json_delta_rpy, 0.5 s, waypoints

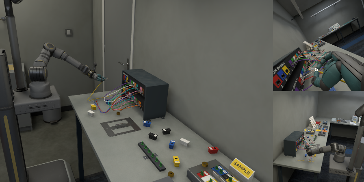R 520 -51 180, 83 -50 -26, -52 -86 0, 2, tips 14 28 90, 16 48 92, 6 37 53. Base. Camera -10 -1533 706, 44 82 -36, 89 -46 5

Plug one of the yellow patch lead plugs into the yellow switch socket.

{"arm": {"position": {"x": 68.2, "y": -29.1, "z": -95.4}, "rotation": {"roll": 9.2, "pitch": 11.0, "yaw": 6.8}, "grip": 0.00, "thumb": {"thumb_x": 2.9, "thumb_y": 16.0, "thumb_z": -9.0}, "index": {"index_x": 2.2, "index_y": -15.0, "index_z": -10.1}, "middle": {"middle_x": 0.0, "middle_y": 0.0, "middle_z": -0.1}}, "base": {"forward": -0.1, "left": -0.1, "turn_left": 0.0}}
